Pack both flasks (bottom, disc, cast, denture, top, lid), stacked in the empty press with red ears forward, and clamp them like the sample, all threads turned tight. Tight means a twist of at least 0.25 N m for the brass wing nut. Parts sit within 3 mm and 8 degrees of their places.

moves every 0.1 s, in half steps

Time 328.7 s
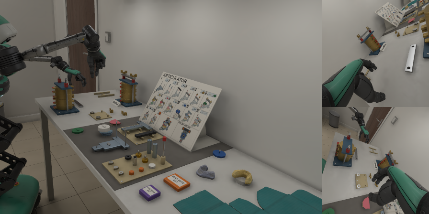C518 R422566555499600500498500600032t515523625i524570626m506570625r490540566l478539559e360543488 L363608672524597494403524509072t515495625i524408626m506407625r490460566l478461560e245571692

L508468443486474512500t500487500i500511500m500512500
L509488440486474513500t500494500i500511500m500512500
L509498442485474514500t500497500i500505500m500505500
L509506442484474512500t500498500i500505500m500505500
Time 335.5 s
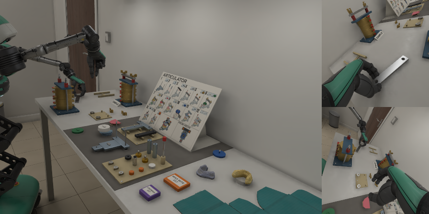C518 R422566554499600500498500600032t515523625i524570626m506570625r490540566l478539559e360543488 L365625671501597475400501500019t516471624i523435625m507438625r490458556l478458551e257567696

L498508514500502500500
L497508512
hold
hold
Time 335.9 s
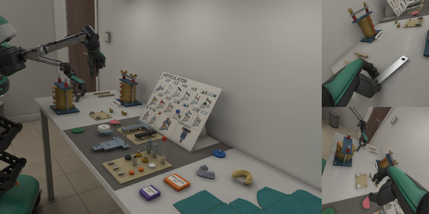C518 R422566554499600500498500600032t515523625i524570626m506570625r490540566l478539559e360543488 L365625673501597475400502501019t515471624i523435625m507438625r490458556l478458551e257567696

L499508503501500502500
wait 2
L499506503t500492498i500503499m500504498
L499504503t501500500i500499500m500501500
Lt500501500m500499500
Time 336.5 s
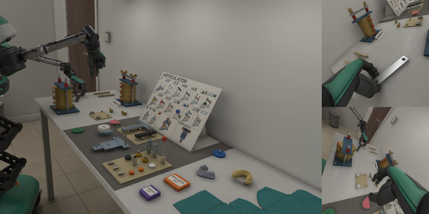C518 R422566554499600500498500600032t515523625i524570626m506570625r490540566l478539559e360543488 L365625674501597475400501501020t515471624i523435625m507438624r490458556l478458551e257567696

L498500501t500501500i500498500m500498500
L498496501t500501500i500498500m500497500
L500490500t500502500i500497500m500497500
L503484492504496500500t500507500i500493500m500491500r500500503l500501501
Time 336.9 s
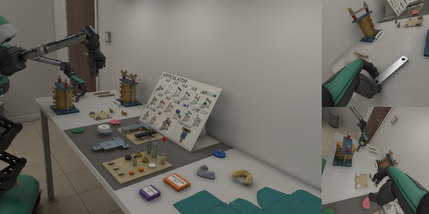C518 R422566555499600500498500600032t515523625i524570626m506570625r490540566l478539559e360543488 L364625674501597475400501501025t515474624i523432625m507435624r490458556l478458551e257567696

L504482485507494501500t500506500i500495500r500501504l501503503
L506486479512492501500r500503505l501502505
L504492476514490502500m499498501r500501506l500501503
L505496473514490502500i500500501l500500502
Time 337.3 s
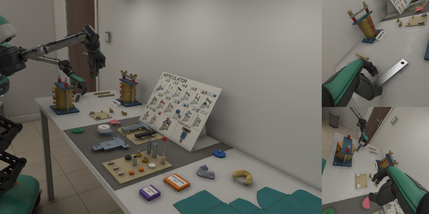C518 R422566555499600500498500600032t515523625i524570626m506570625r490540566l478539559e360543488 L365622670501598483400500495037t515479624i523427625m507427625r490460562l479461556e258566696

L505498473514490502500r500499503l500500502
L505498473514490502500r500500502
L505496473514488502500l501500502
L506496472514488502500
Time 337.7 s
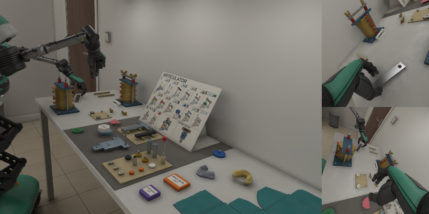C518 R422566555499600500498500600032t515523625i524570626m506570625r490540566l478539559e360543488 L366622665500600493401500487038t515480624i523427626m506427626r490460565l478461558e263566697

L506498475514490502500r500500501l500500502
L505498478512492501500
L505498482510492502500l500500501
L505498487507494501500
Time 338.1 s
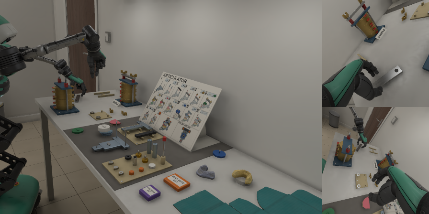C518 R422566555499600500498500600032t515523625i524570626m506570625r490540566l478539559e360543488 L367621661500600501402500481038t515480624i523427626m506427626r490460566l478461559e269565697

L502498490504496500500
hold
L501498497503500501500
hold
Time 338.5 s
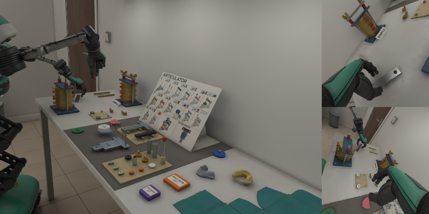C518 R422566555499600500498500600032t515523625i524570626m506570625r490540566l478539559e360543488 L368621659499600504402500479038t515480624i523427626m506427626r490460566l479461559e271565697

L499500498
L499500498
hold
hold
L496508502
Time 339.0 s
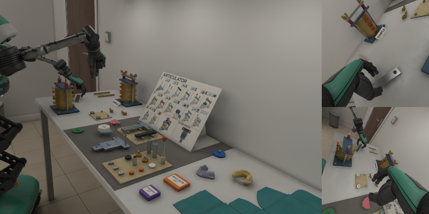C518 R422566555499600500498500600032t515523625i524570626m506570625r490540566l478539559e360543488 L368621659499600505402500479038t515480624i523427626m506427626r490460566l479461559e272565697

L494516501499500498500
L496520500
L498518501
L498516501
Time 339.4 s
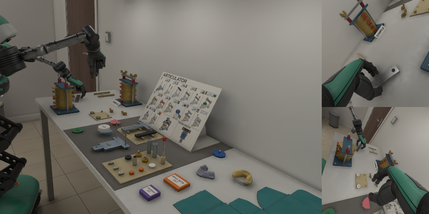C518 R422566555499600500498500600032t515523625i524570626m506570625r490540566l478539559e360543488 L367625659500600504402500479038t515480624i523427626m506427626r490460566l479461559e271566697

L500512500
L500508500
hold
L497508499i501498500
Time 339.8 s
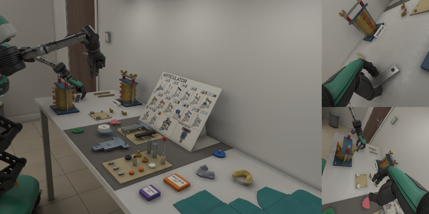C518 R422566554499600500498500600032t515523625i524570626m506570625r490540566l478539559e360543488 L368626659500600504402501479037t515480624i523428625m506427626r490460566l479461559e271566697

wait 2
Lt500496500i500504500m500505499
hold
Lm500505500
Lt500496500i500505500m500504500
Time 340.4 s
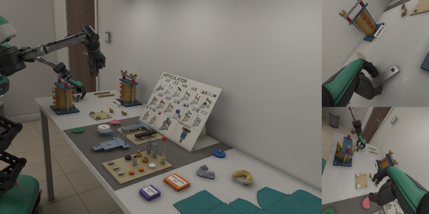C518 R422566554499600500498500600032t515523625i524570626m506570625r490540566l478539559e360543488 L368626659501600504402501479031t515477624i523429625m506431625r490460566l479461559e271566697

Lm500504500
Lt500497500i500505500m500505500
Lt500497500i500506499
Lt500496500m500504500
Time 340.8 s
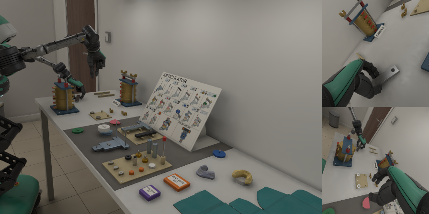C518 R422566554499600500498500600032t515523625i524570626m506570625r490540566l478539559e360543488 L368626659501600504402502479025t515474624i524431626m506436625r490460566l479461559e271566697

Lt500501500i500506500m501500500
hold
Li500504500
L498508501t500497500i500500499m500502500
Lt501490498i499503499m499505498r500500498l500500499
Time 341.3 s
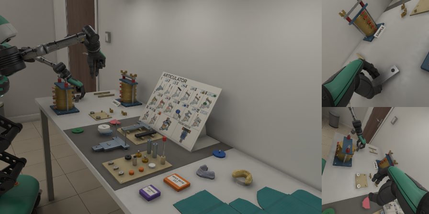C518 R422566554499600500498500600032t515523625i524570626m506570625r490540566l478539559e360543488 L368626659500600504402501479023t515475624i524437625m507437625r490460566l479461559e271566697

Lt501484496i499506498m499508497r500500497l501500497
Lt501483496i499508498
Lm500508497r500500497l501499497
Lt501484496r500500497l501499497
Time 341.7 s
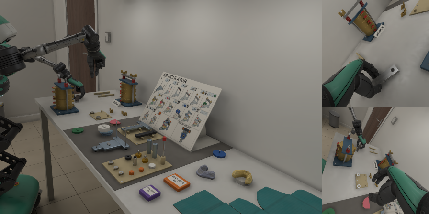C518 R422566554499600500498500600032t515523625i524570626m506570625r490540566l478539559e360543488 L367626659500600504402501479019t515472624i523438625m506438625r490460563l479461556e271566697

hold
Lr500500497l500500498
L498504501
L498496501r500499497l500500498
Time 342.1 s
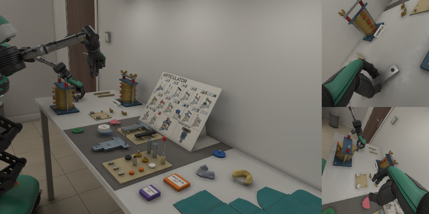C518 R422566554499600500498500600032t515523625i524570626m506570625r490540566l478539559e360543488 L367626659500600504402500479019t515472624i524438625m507438625r490460559l479460553e271566697

L499484498
L500466491500498500500
L499444480500496500500i499508498r500499498l500499499
L499420467500492500500
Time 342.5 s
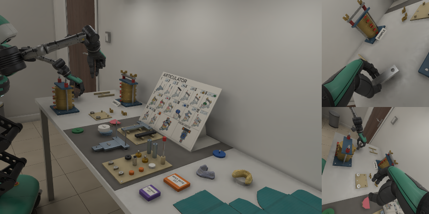C518 R422566555499600500498500600032t515523625i524570626m506570625r490540566l478539559e360543488 L367620657499600504403500477019t515472624i524438625m507438625r490459558l479460552e272565697

L500408455500490500500
L500406449500490500500r499499499l500499499e547468495
L499406447500490500500e552460492
L498406445500488500500
